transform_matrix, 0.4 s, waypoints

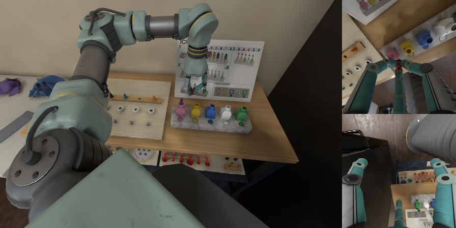R 335 -254 1122, 0 0 -100, 0 100 0, 142, tips 0 -82 147, 71 41 147, -71 41 147. L 475 281 1037, 0 0 -100, 57 -82 -1, 10, tips 0 13 146, 12 -7 146, -11 -6 147. Base. Head 41 49. Camera 84 51 1402, 50 43 -75, 65 -76 0
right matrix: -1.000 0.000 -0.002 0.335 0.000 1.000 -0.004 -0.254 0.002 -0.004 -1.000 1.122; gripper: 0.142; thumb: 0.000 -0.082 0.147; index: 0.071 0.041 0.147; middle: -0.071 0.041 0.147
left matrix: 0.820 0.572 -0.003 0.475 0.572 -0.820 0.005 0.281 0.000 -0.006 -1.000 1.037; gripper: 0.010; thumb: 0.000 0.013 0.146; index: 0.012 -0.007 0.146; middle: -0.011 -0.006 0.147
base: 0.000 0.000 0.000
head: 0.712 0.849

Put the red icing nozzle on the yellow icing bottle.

right matrix: -1.000 -0.005 -0.001 0.335 -0.005 1.000 -0.002 -0.253 0.001 -0.002 -1.000 1.122
left matrix: 0.822 0.570 -0.001 0.489 0.570 -0.822 0.002 0.250 0.000 -0.002 -1.000 1.016; gripper: 0.000; thumb: 0.000 0.006 0.143; index: 0.004 -0.003 0.142; middle: -0.002 -0.001 0.141
base: 0.000 0.000 -0.001
head: 0.710 0.849
